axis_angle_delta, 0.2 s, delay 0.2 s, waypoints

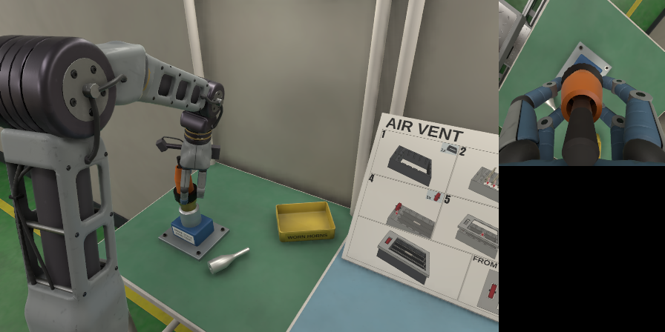R 720 167 150, -13 16 -98, 79 61 0, 51, tips 19 -33 147, 18 34 147, -18 6 140, -18 -6 140. Camera 241 -374 684, 66 50 -55, 57 -82 -6

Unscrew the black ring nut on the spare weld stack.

position: 0.6 0.9 0.1; rotation: 0.00 0.00 1.00 29.5; gripper: 3.7; thumb: 0.0 2.6 -0.8; index: 0.0 -3.7 -1.2; middle: 0.0 -0.7 -0.3; ring: 0.0 0.7 -0.3
